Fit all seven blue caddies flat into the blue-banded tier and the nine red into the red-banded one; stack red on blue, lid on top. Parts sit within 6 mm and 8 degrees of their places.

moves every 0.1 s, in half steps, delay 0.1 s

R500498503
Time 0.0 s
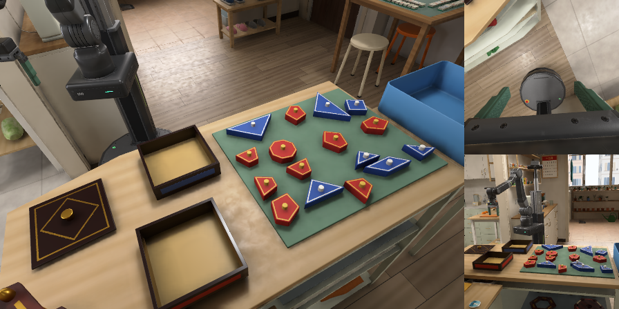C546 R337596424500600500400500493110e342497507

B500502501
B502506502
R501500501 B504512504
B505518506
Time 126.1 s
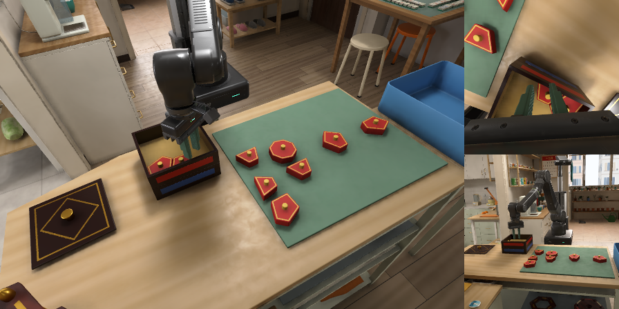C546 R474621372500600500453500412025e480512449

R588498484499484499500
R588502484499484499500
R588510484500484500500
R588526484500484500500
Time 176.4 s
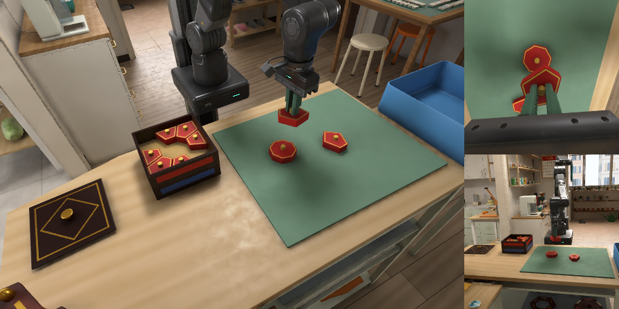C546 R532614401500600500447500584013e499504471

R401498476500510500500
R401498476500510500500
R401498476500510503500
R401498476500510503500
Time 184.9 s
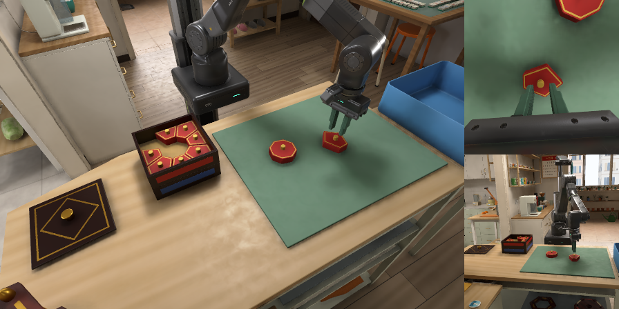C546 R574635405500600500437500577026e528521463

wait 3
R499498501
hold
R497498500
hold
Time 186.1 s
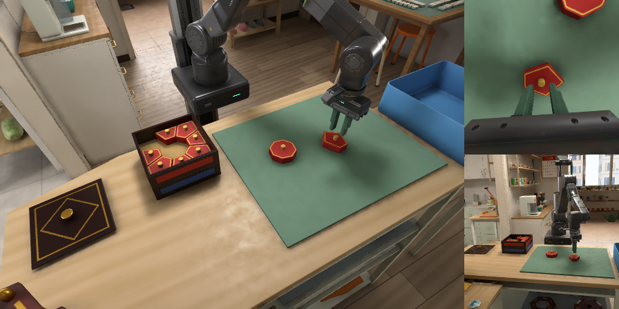C546 R574637405500600500437500577026e528522463

R499532499
R497526500
R499514501
R499504501
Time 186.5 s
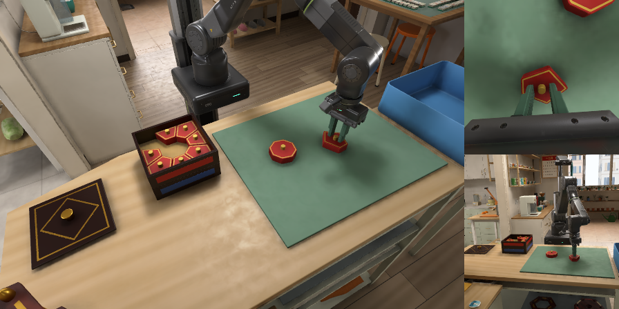C546 R574643405500600500437500578026e530525461

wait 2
R496498501500500500474
hold
R499498501
hold
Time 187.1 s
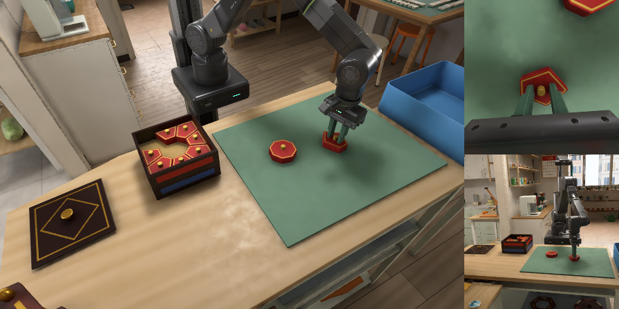C546 R574643405500600500437500577013e530525461

hold
hold
R497492500
R497484500
R499464501
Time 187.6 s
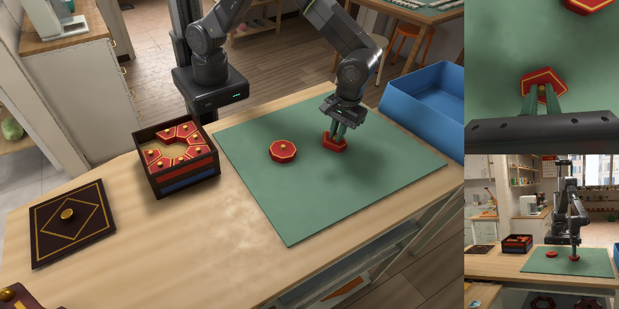C546 R574642405500600500437500577012e530524461

R499440501
R493422501500498500500
R483418500
R462422498500494500500
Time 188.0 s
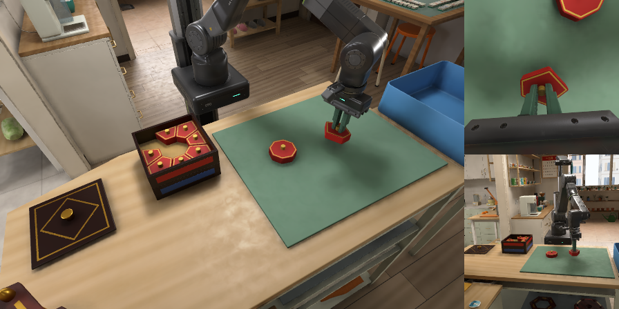C546 R573629405500600500436500577012e524518466

R435428496500490500500
R414442495500488500500
R402464495500488500500
R401482496500486500500
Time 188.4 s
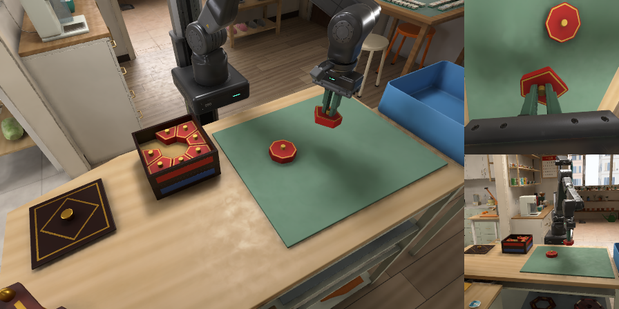C546 R558615404500600500431500572012e511509470

R401492496501486501500
R401496496501486501500
R400498495500486500500
R401498496500486500500
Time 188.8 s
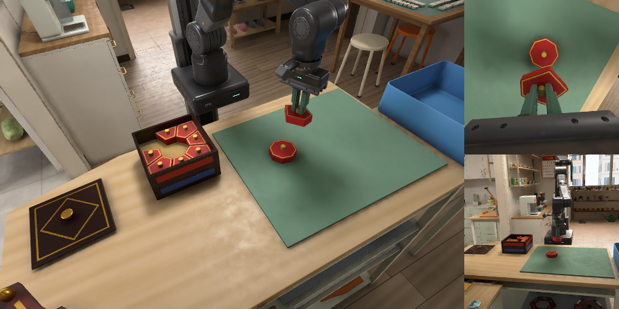C546 R536614402500600501423500564012e500504472

R401498496499486501500
R402498495499486501500
R401498496500486500500
R401498496500486500500
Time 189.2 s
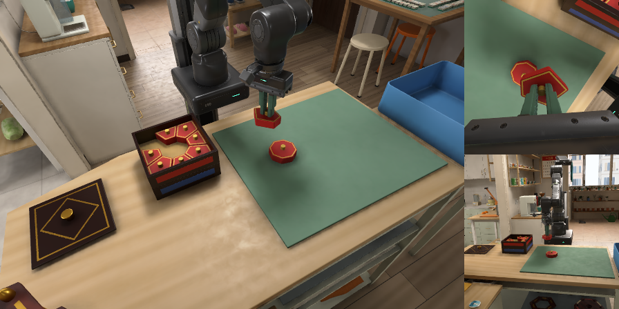C546 R514614401500600500417500555012e490501473

R401500496500486503500
R404498496500486503500
R404498496500486500500
R401498496500486500500
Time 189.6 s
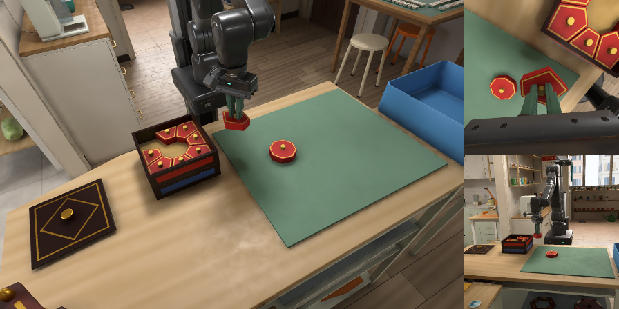C546 R495614400500600500412500547012e484500473

R401498496499486501500
R404498496499486501500
R404498496500486500500
R402498495501488501500
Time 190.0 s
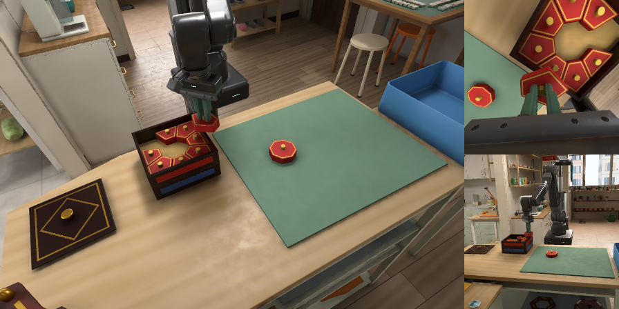C546 R471614398501600500407501536012e475499472

R402498495500488503500
R402502497499486501500
R402504497499486501500
R412508496501486501500
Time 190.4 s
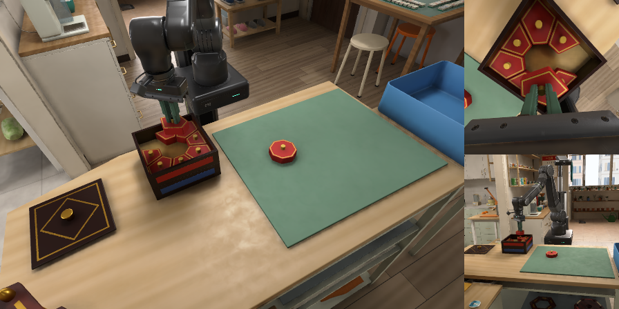C546 R449614397500600500403500526012e468501468

R429516496501488501500
R449516499499494501500
R470510501499496501500
R487504501
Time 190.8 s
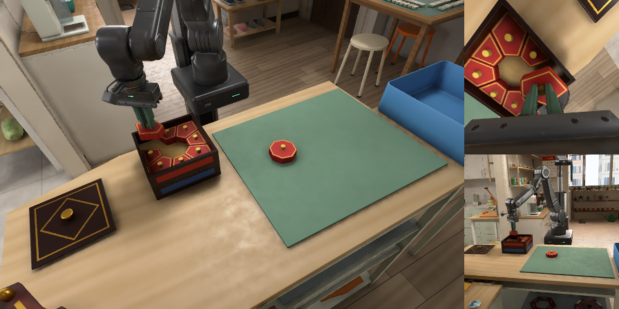C546 R435617396500600500402500519012e463503464

R496500501
hold
hold
hold
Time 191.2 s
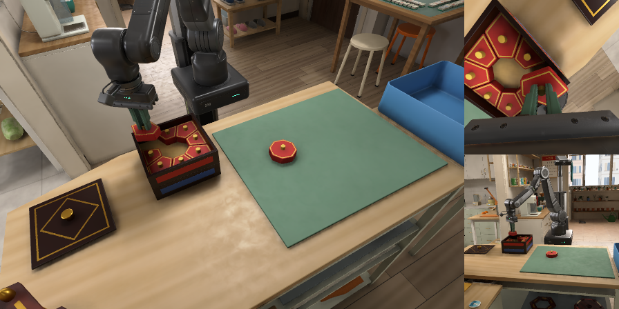C546 R434618396500600500402500518012e462503464

hold
hold
R503498503
hold
R503498503
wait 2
R501500501
R501502501
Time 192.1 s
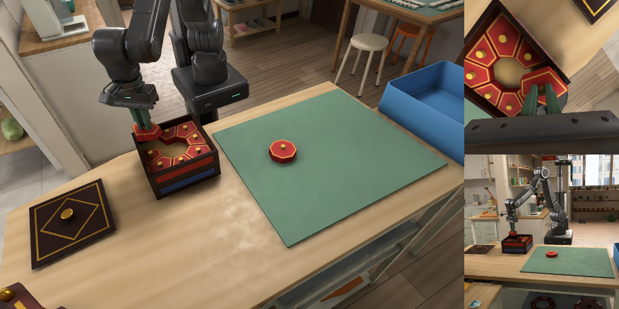C546 R434618396500600500402500518012e462503464

R503506500
R503508500
R501508501
R501508504
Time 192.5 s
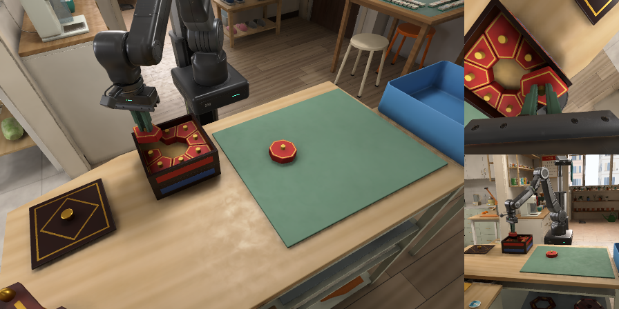C546 R434620396500600500402500518012e462504463

R501508504
R501508501
R501508501
R500510503
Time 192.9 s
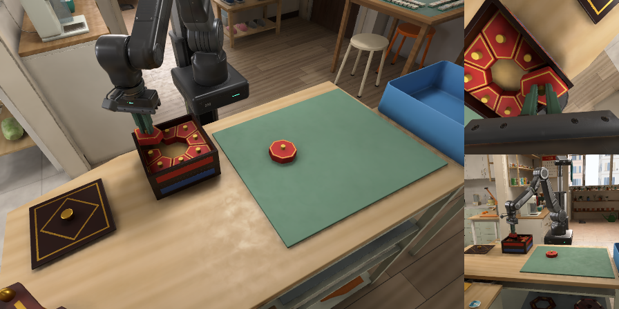C546 R434622396500600500402500518012e462504461

R500510503
R500508503
R500508503
R500508503
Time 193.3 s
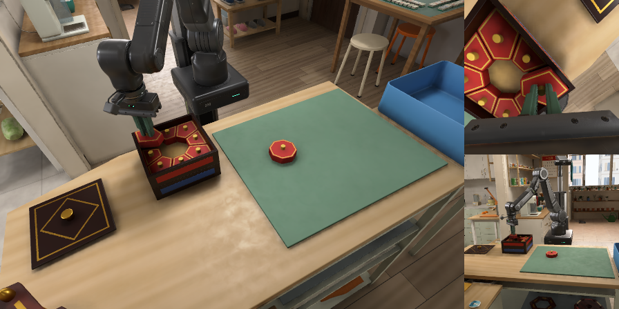C546 R434625396500600500402500518012e462505460

R500508503
R503508503
R503508503
R501508501
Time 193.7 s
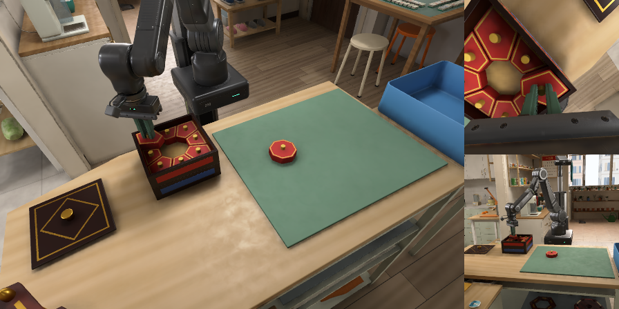C546 R434627396500600500402500518012e462506459

R499508501
R500508503
R500508503
R501508501
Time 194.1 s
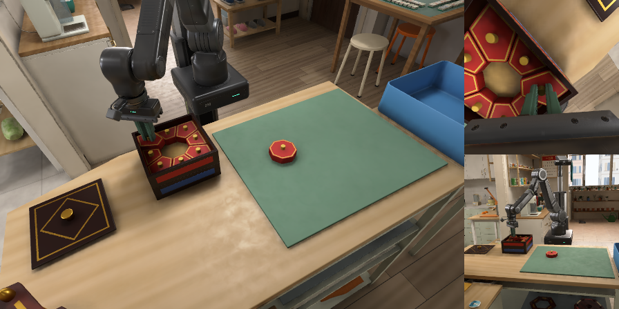C546 R434629396500600500402500518012e461506457

R501508501
R501508501
R500508503
hold
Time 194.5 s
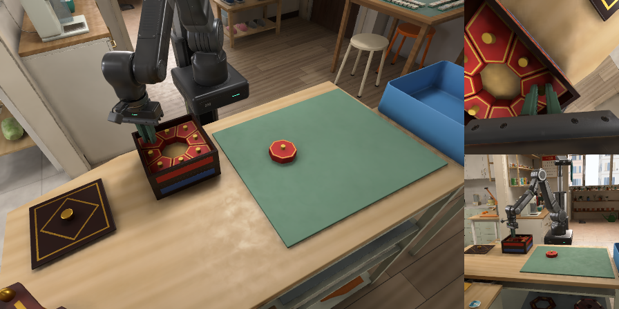C546 R434631396500600500402500518012e461507456

hold
hold
R501500501500500500513
hold
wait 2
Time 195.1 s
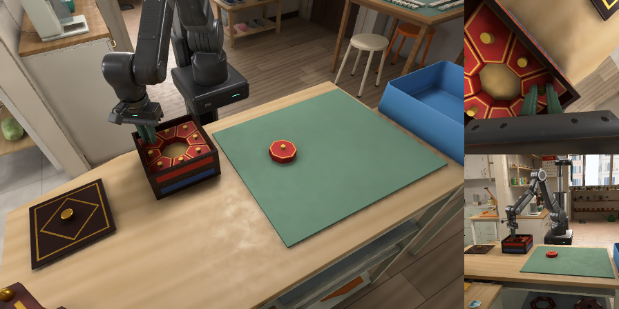C546 R434632396500600500402500518025e461507456

R501494501
R501484501
R500470503
R500454503
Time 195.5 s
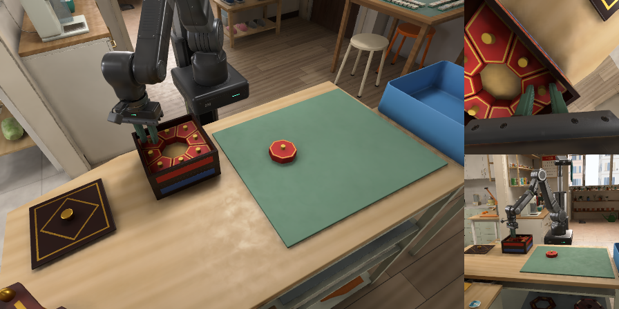C546 R434630396500600500402500518025e461506458

R506452503
R517468503
R535484502
R559494501
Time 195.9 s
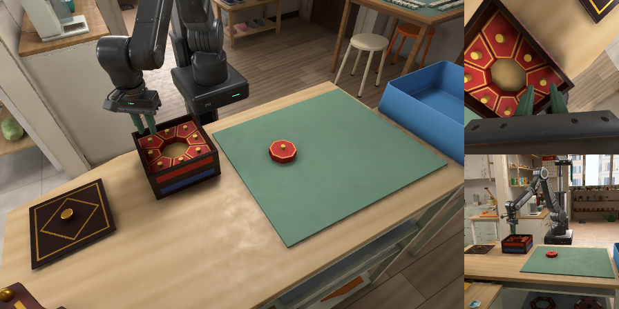C546 R436622396500600500402500518025e464504463

R578496502
R588498504500498500500
R592498503
R591500501
